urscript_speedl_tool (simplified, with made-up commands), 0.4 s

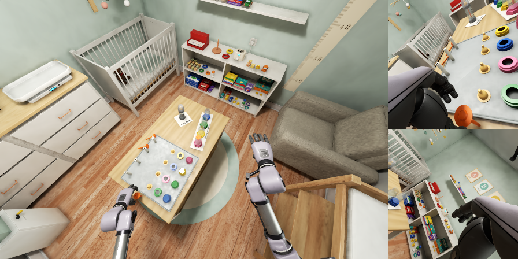R 315 637 248, 30 82 49, -19 -45 87, 96, tips 15 -12 123, 26 105 124, 5 106 125, -16 106 122, -40 102 103. L -366 898 31, 0 100 0, 15 0 -99, 50, tips 15 -14 124, 23 -79 125, 5 -79 126, -11 -40 66, -27 -38 60. Base. Camera 1800, 0 87 49, 100 0 0

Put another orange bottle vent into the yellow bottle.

right: speedl(in_tool([0.000, 0.000, 0.000, 0.00, 0.00, 0.00]), a=5)
right: rq_move(0)
right: set_thumb([0.000, 0.000, 0.000])
right: set_index([0.000, 0.000, 0.000])
right: set_middle([0.000, 0.000, 0.000])
right: set_ring([0.000, 0.000, 0.000])
right: set_little([0.000, 0.000, 0.000])
left: speedl(in_tool([0.000, -0.001, 0.026, 0.00, 0.00, 0.00]), a=5)
left: rq_move(122)
left: set_thumb([0.000, 0.000, 0.000])
left: set_index([0.000, 0.000, 0.000])
left: set_middle([0.000, 0.000, 0.000])
left: set_ring([0.000, 0.000, 0.000])
left: set_little([0.000, 0.000, 0.000])
set_base([0.000, 0.000, 0.000])
